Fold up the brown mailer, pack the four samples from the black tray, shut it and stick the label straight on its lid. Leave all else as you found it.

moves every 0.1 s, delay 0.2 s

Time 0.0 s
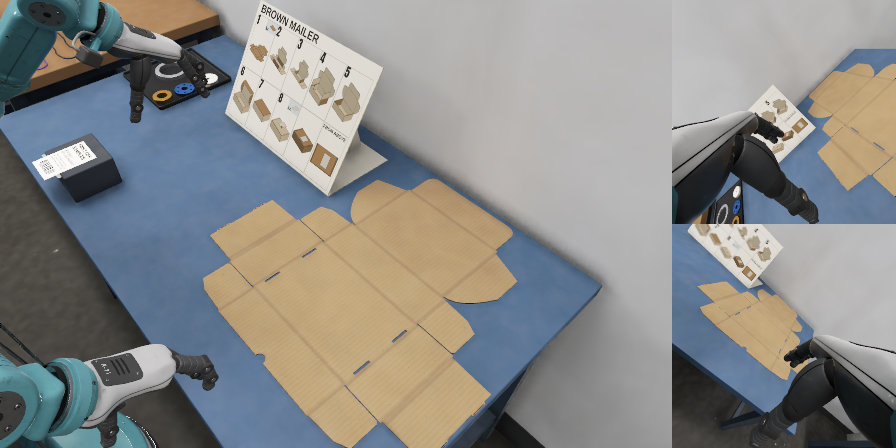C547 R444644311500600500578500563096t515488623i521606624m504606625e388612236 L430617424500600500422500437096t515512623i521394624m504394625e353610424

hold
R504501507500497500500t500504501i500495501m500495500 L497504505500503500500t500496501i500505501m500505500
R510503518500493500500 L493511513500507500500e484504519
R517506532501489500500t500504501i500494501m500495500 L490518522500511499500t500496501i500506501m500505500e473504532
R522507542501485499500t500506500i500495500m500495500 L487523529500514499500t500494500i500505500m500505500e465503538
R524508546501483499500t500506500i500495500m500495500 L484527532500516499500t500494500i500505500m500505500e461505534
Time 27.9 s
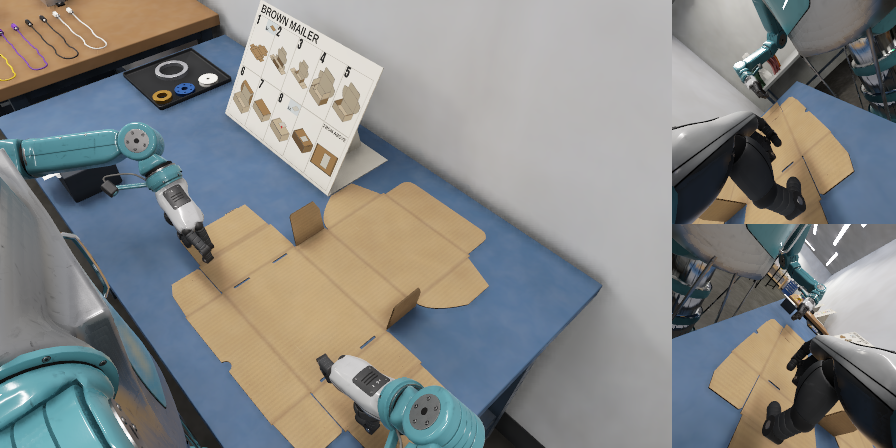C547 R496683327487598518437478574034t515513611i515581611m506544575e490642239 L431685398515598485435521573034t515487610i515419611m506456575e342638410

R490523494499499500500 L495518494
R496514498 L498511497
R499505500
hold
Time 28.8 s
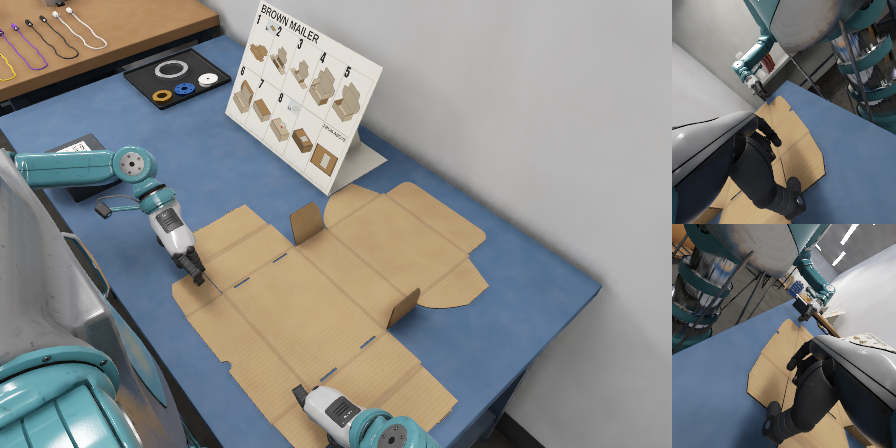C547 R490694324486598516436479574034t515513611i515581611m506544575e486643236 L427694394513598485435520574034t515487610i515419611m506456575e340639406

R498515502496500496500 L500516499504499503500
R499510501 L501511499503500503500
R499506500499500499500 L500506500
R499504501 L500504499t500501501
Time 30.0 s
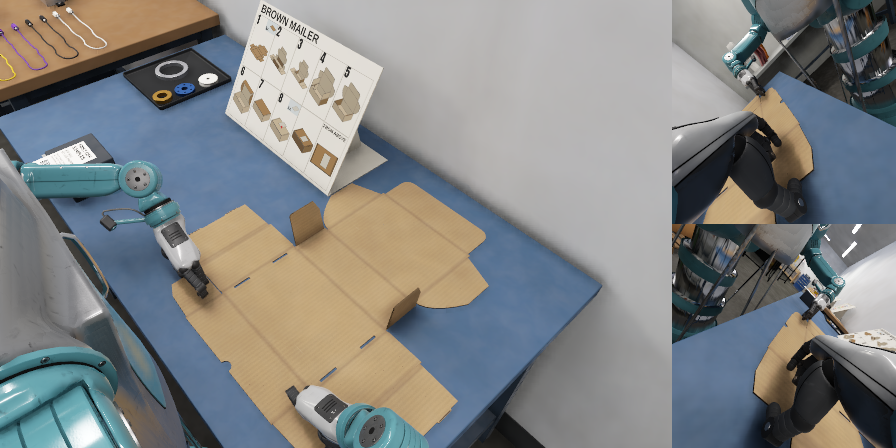C547 R488699326491599512434486574036t515511610i515581611m506544575e485646240 L428699393509599490434514574036t515489610i515419611m506456575e342642405

R496495502503500504500t500503501 L501495497496500497500t500498501
R498489500508500508500 L500489498491500493500t500497501
R500484499512500511500t500504499 L499484500487500489500t500496500
R500481499513500512500t500505498 L500481500487500488500t500495499
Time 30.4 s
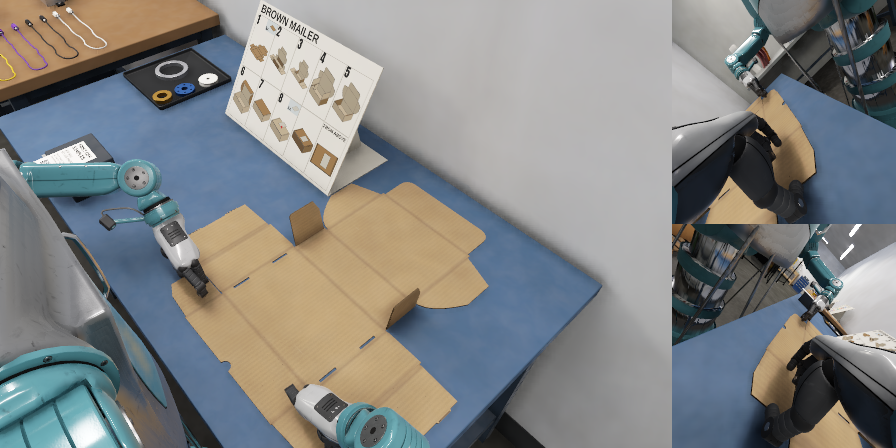C547 R488696326487598516435479573037t516510612i515581611m506544575e485646239 L428697393514598485435520573038t516491612i515419611m506456575e341641405

R499482501511500509500t500506498 L501482499490500491500t499494498
R500490500503500503500 L500490500497500498500t499493497
R501500498495500496500 L497500502504500504500
R504510496492499494500t500504499 L496510504507500506500
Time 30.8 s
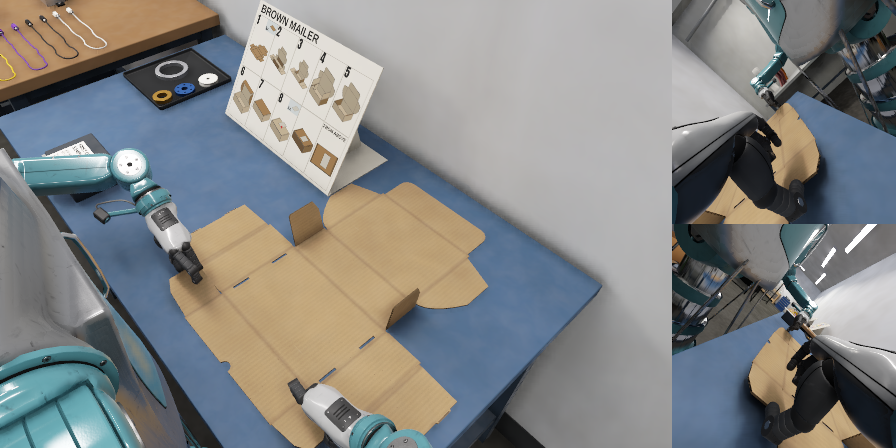C547 R488690326477593528438464570034t516513611i515581611m506544575e484645236 L428690393524594474438535570035t516488611i515419611m506456575e338640404

R505516494493500494500t499500500 L495516506507500506500t500500499
R503519496494500495500t500498500 L497519503506500505500t500502501
R500517499496500496500t500497500 L500518500504500504500t500503501
R498510503t500498500 L502511497
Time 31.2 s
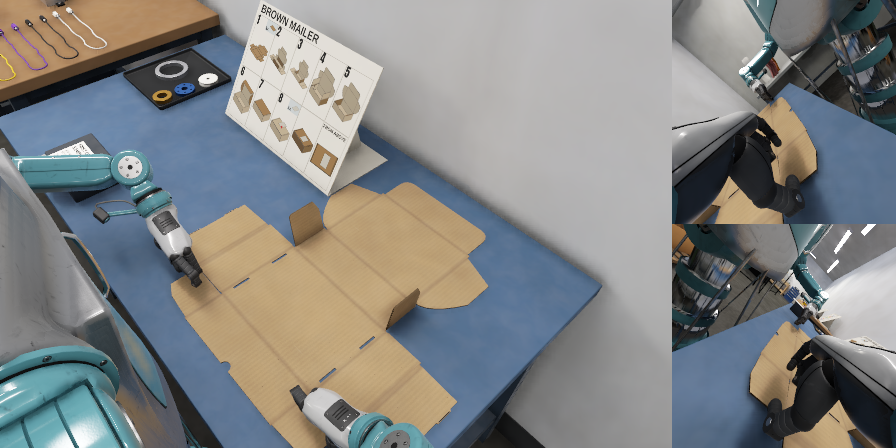C547 R490696324484597518436477573032t515515610i515581611m506544575e485644237 L426696395516597483435523572032t515485610i515419611m506456575e339640405

R497504504 L503504497501500501500
R496501505 L504502495
R495500505 L505500494499500499500
R496493504504500504500t500499501 L504493496495500496500
